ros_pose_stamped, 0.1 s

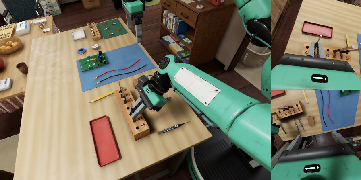R 520 -459 277, 0 0 -100, 0 -100 0, 110. L 621 -193 119, 70 7 -71, 9 -100 -1, 11. Camera 670 88 583, -14 -63 -77, -95 31 -8
right_pose: {position: {x: 0.5204, y: -0.4586, z: 0.2765}, orientation: {x: -1.000, y: -0.001, z: 0.001, w: 0.001}}
right_gripper: {position: 0.1100}
left_pose: {position: {x: 0.6214, y: -0.1930, z: 0.1190}, orientation: {x: -0.924, y: -0.043, z: -0.380, w: 0.021}}
left_gripper: {position: 0.0111}

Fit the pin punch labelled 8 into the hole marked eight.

right_pose: {position: {x: 0.5250, y: -0.4466, z: 0.2650}, orientation: {x: -1.000, y: -0.003, z: -0.031, w: 0.003}}
right_gripper: {position: 0.0716}
left_pose: {position: {x: 0.6214, y: -0.1922, z: 0.1473}, orientation: {x: -0.923, y: -0.043, z: -0.381, w: 0.021}}
left_gripper: {position: 0.0000}
